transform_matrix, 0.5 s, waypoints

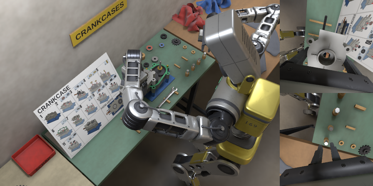R 278 -369 76, 0 0 -100, 94 33 0, 25. L 453 109 179, 0 1 -100, 98 -20 0, 103. Base. Camera 40 769 1282, 28 -48 -83, -87 -50 0
right matrix: -0.328 0.945 -0.001 0.278 0.945 0.328 0.000 -0.369 0.000 -0.001 -1.000 0.076; gripper: 0.025
left matrix: 0.195 0.981 0.003 0.453 0.981 -0.195 0.005 0.109 0.006 0.001 -1.000 0.179; gripper: 0.103
base: 0.000 0.000 0.000

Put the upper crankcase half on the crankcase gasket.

right matrix: -0.328 0.945 -0.001 0.278 0.945 0.328 0.001 -0.369 0.001 0.000 -1.000 0.076
left matrix: 0.197 0.980 0.004 0.445 0.980 -0.197 -0.002 -0.023 -0.002 0.005 -1.000 0.187; gripper: 0.094
